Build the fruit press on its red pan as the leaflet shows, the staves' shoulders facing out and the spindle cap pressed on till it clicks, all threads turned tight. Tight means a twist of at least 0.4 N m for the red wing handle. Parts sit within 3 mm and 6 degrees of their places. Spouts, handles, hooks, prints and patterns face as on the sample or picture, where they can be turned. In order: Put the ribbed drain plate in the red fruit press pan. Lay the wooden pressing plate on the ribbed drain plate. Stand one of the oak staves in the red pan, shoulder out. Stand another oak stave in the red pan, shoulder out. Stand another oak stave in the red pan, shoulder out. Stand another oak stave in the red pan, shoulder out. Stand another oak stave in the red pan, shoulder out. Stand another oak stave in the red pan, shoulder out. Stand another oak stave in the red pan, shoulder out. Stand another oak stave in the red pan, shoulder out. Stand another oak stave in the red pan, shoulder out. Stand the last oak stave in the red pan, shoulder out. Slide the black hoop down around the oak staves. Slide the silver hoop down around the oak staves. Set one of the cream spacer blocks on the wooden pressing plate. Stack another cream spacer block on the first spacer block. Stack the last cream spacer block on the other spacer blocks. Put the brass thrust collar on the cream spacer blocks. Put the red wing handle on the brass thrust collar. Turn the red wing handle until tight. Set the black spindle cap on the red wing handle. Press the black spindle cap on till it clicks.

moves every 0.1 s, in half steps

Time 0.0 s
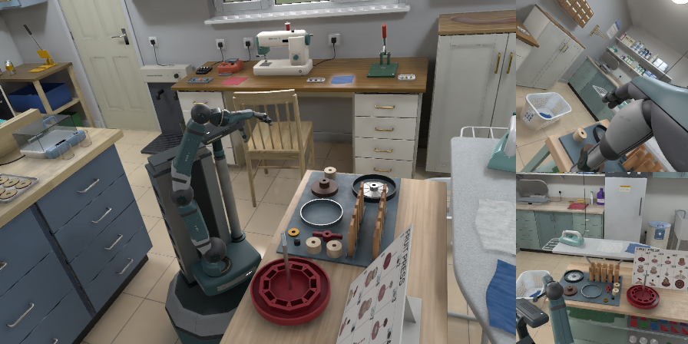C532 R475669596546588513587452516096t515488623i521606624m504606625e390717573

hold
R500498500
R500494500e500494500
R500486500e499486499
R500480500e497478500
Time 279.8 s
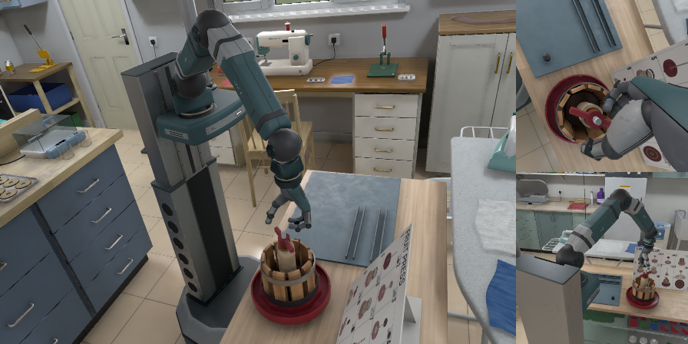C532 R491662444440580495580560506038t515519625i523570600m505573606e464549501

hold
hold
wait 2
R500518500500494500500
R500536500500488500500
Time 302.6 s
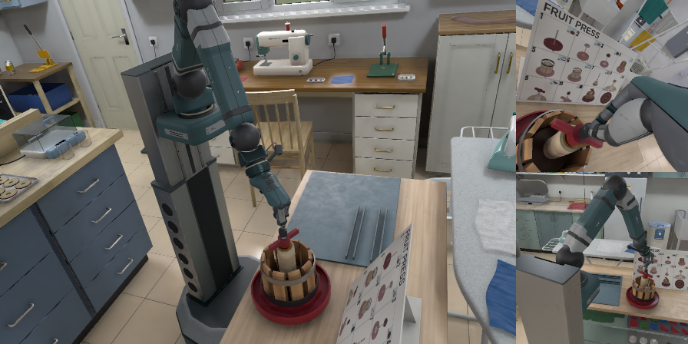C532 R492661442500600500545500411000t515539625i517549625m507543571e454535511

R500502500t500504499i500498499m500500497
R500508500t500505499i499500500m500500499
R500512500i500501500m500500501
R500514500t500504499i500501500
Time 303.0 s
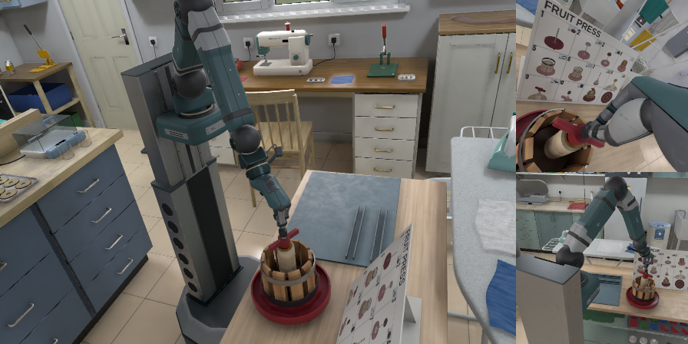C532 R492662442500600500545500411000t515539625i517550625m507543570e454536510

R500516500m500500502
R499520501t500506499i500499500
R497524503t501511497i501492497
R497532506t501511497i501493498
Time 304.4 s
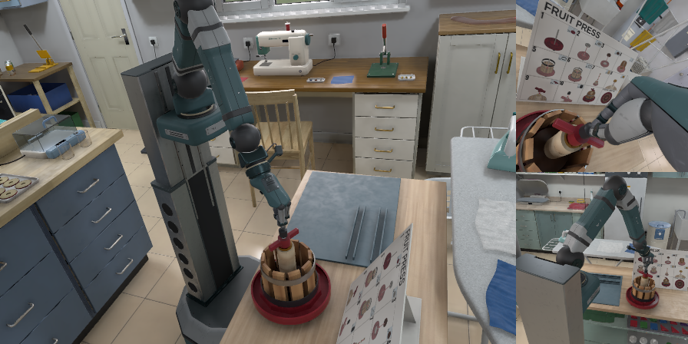C532 R492660443500600499545499411000t514541624i517551625m507543572e454535511

R499460501t502514495i502487495m500500498
R499470501t502515495i502486495m500500498
R500486500t503516494i503485494
Rt503517494i503484493m500500498
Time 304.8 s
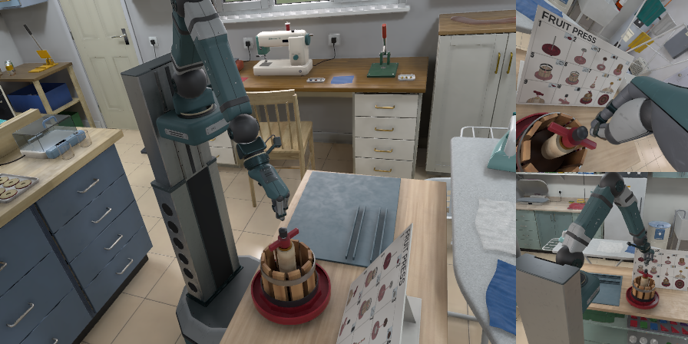C532 R492655443500600500545500411000t514542624i518551626m507543570e452532514

Rt502515495i501486494
Rt503516494i502485494m500501498
R497494503t503512495i503489496m500500498
R493480513t502496499i501504500m500500501
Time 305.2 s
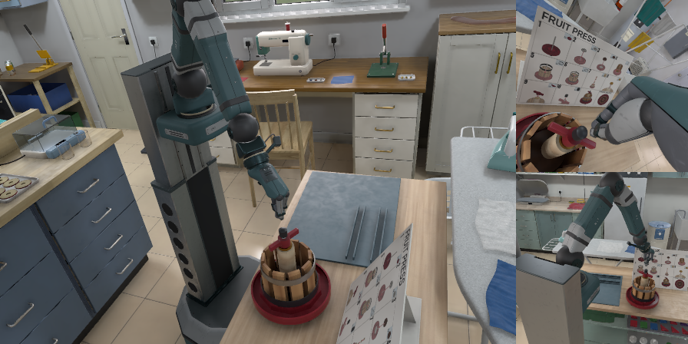C532 R492654443500600500545500411000t513541624i518550625m507544568e452531514

R487466524t501475501i499527502m500500505
R483458531t501465500i498534502m500500506
R483456534t500471499i498530499m500500505
R483454534t500485499i499517498
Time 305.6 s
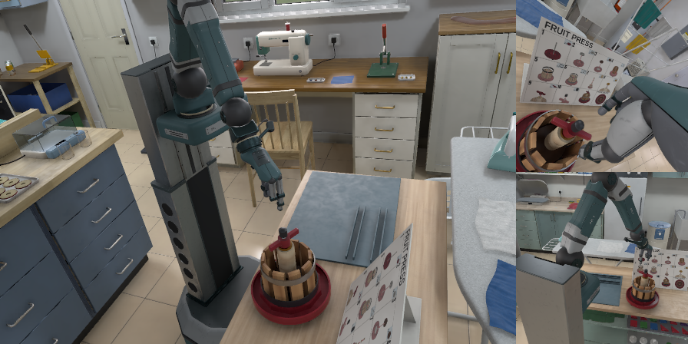C532 R488645450500600499545499411039t515509625i516582627m507543574e448525523

R483456531i499507498
R486462528t500499500
R490472521
R496486510i500499500
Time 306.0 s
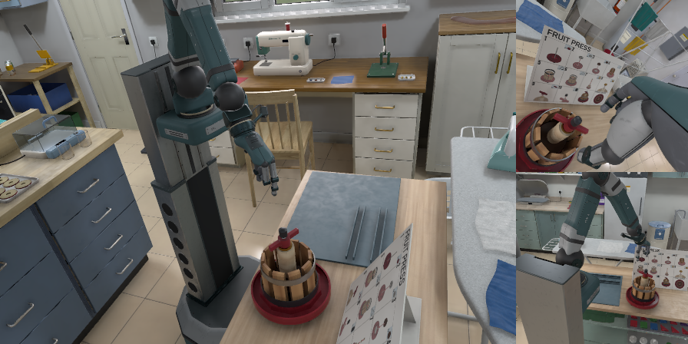C532 R486638455500600499545499411043t515507624i515587625m507543574e443520532

Rt501501500
hold
Rt500501500
hold
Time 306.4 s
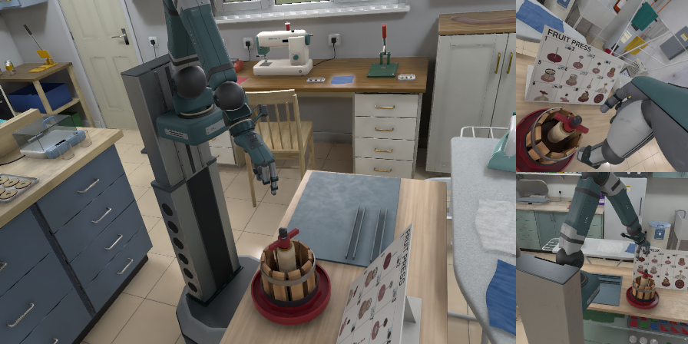C532 R485638455500600500545500411042t515507624i515586625m507543574e443520532

hold
hold
hold
hold
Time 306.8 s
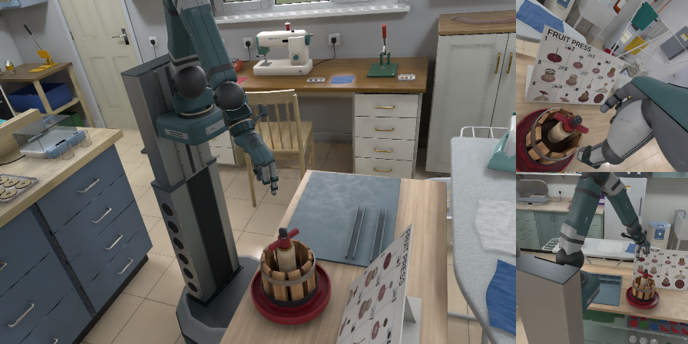C532 R485638455500600500545500411042t515508624i515586625m507543574e443520532

done
